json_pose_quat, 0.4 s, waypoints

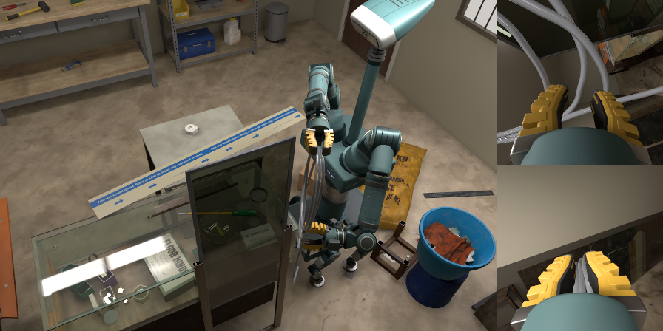R 539 402 676, 49 87 0, 87 -49 0, 12. L 580 470 343, 87 -49 0, 22 38 -90, 36. Camera 1094 1051 1498, -30 -61 -74, -90 43 2
{"right": {"position": [0.539, 0.402, 0.676], "rotation": [0.357, -0.610, -0.358, -0.610], "gripper": 0.012}, "left": {"position": [0.580, 0.470, 0.343], "rotation": [0.486, -0.209, 0.676, -0.514], "gripper": 0.036}}

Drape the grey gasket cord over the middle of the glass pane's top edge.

{"right": {"position": [0.539, 0.402, 0.677], "rotation": [0.356, -0.609, -0.359, -0.611], "gripper": 0.010}, "left": {"gripper": 0.034}}
